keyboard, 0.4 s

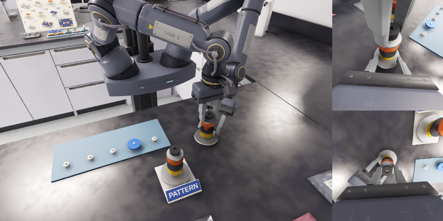R 125 416 491, 0 100 0, -94 0 -35, 37. L 137 497 511, -42 65 -63, -83 0 56, 53. Base. Camera 528, -2 63 78, 100 3 0

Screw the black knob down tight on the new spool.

R> d1 q3 x19
